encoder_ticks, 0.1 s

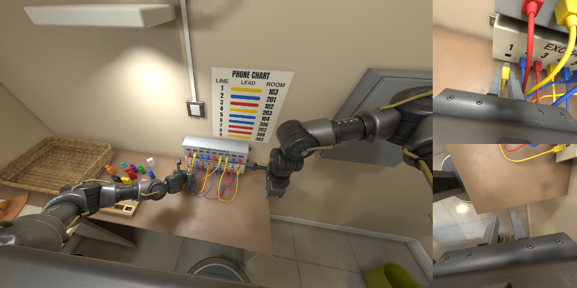R joints 98 22 -113 122 -69 -4 101, 418 -161 1026, 0 0 -100, 100 -5 0, 26. L joints 39 38 -86 91 13 -50 75, 593 231 845, 77 -4 -64, -5 -100 0, 14. Torso joints 874. Base. Camera 130 10 1571, 69 9 -72, 12 -99 0
3161,2303,762,3441,1260,1998,3193,26,2493,2478,1073,3088,2192,1478,2897,14,874,0,0,2048

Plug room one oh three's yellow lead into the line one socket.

3161,2303,761,3441,1261,1999,3192,26,2496,2469,1079,3071,2184,1484,2900,0,874,0,0,2048
